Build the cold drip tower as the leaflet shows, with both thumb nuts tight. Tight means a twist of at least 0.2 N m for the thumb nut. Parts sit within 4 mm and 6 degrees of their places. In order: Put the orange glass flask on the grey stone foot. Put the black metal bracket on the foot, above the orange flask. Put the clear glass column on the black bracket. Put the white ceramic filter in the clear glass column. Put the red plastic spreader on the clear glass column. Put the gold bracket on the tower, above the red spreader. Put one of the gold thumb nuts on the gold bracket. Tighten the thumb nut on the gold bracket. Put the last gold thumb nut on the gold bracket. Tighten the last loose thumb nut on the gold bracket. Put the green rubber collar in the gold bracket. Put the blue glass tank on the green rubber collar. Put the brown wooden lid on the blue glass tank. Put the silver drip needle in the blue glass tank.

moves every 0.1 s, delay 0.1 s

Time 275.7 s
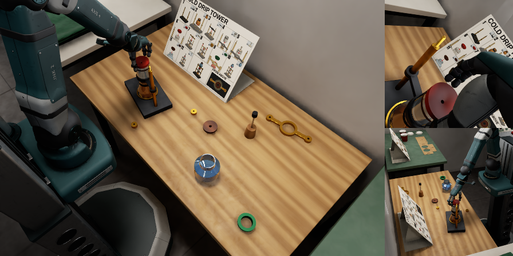C556 R451690458500600500539500592073t515503625i524590625m506590625e421571376

R517475507500503500500
R532478513500506500500
R543487518500508500500
R549496519500508500500
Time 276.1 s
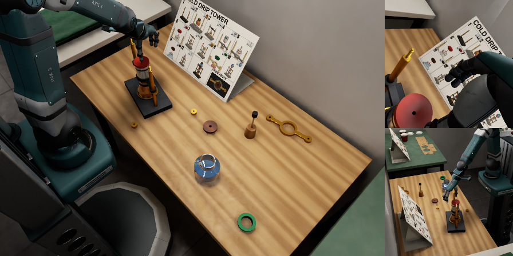C556 R460680462500600500544500590073t515503625i524590625m506590625e421570373

R552502516500508499500
R554506510500507499500
R554510500500507498500
R553514491499506497500
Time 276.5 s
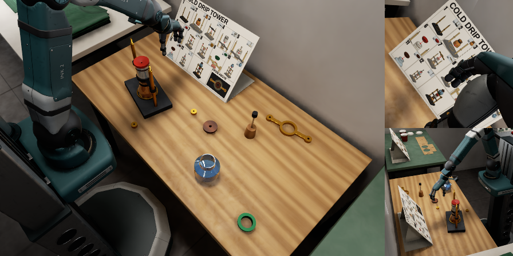C556 R482681468500600499554500584073t515503625i524590625m506590625e430574382

R551517483499506496500
R548518478499505496500
R547519476498505496500
R548519475498505496500
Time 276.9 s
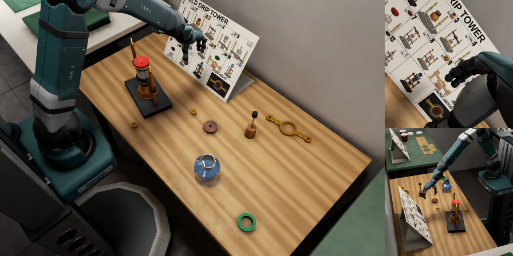C556 R503688461505600497561500579073t515503625i524590625m506590625e440579387

R547519475498504496500
R547519475498504496500
R547519476498504496500
R547519476498504496500
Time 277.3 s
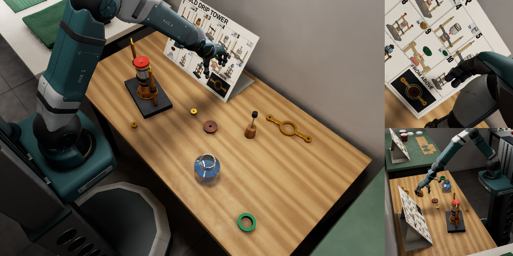C556 R523696451509599493566499575073t515503625i524590625m506590625e451584388

R546519476498503496500
R546519476497503496500
R546519476497503496500
R547519476497503496500
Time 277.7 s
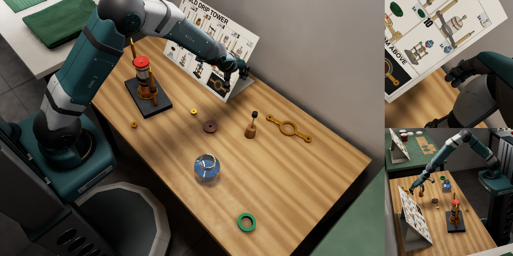C556 R543705441513598489570499572073t515503625i524590625m506590625e462592389

R546518476497502497500
R545518476497502497500
R545519477497502497500
R546519477497501496500
